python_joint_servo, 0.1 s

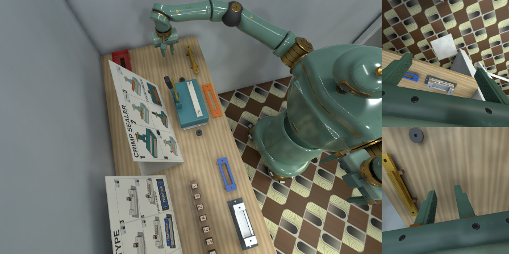R joints 140 51 -121 45 -111 116 -131, 640 -543 112, -1 -1 -100, 99 -13 0, 32. L joints 156 55 -78 119 -107 153 -167, 381 239 278, 0 0 -100, 0 100 0, 110. Torso joints 91. Base. Camera 794 144 876, -13 -35 -93, -92 39 -2
right.servo_j([2.438, 0.882, -2.115, 0.782, -1.933, 2.031, -2.282])
right.gripper.move(0.032)
left.servo_j([2.718, 0.961, -1.366, 2.073, -1.865, 2.674, -2.913])
left.gripper.move(0.110)
torso.move(0.091)
base.move(0.000, 0.000, 0.000)

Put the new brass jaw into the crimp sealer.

right.servo_j([2.494, 0.956, -2.116, 0.948, -1.961, 2.032, -2.192])
right.gripper.move(0.044)
